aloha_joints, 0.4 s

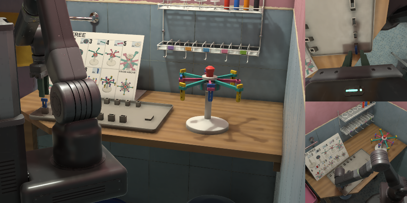R joints -96 37 91 0 52 138, 78 480 89, 0 0 -100, -67 -74 -1, 24. Torso joints 421. Base. Camera -300 -1207 609, 43 85 -31, 90 -45 1
[-1.670, 0.648, 1.586, -0.004, 0.902, 2.403, 0.22, 0.421, 0.000, 0.000, 0.000]

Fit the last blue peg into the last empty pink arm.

[-1.669, 0.678, 1.596, -0.004, 0.862, 2.402, 0.22, 0.421, 0.000, 0.000, 0.000]
